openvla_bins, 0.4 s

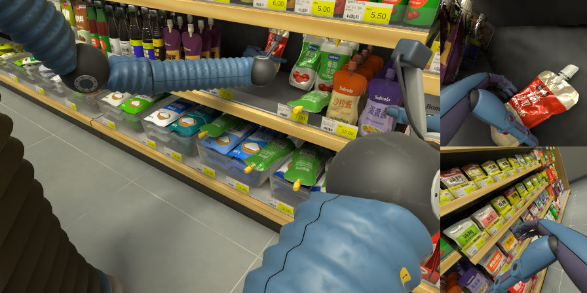R 291 -33 396, 33 -33 89, 94 18 -29, 116, tips 15 -27 139, 23 111 142, 6 111 142, -11 111 137. L 176 -328 1140, 61 -24 76, 77 42 -48, 95, tips 12 21 141, 23 -89 142, 6 -89 142, -10 -93 137. Camera 866, -2 -81 -58

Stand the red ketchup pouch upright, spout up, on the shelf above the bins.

128 128 128 128 128 128 255 128 128 128 128 128 128 128 128 128 128 128 128 130 126 126 110 115 138 209 128 128 128 128 128 128 128 128 128 128 128 128
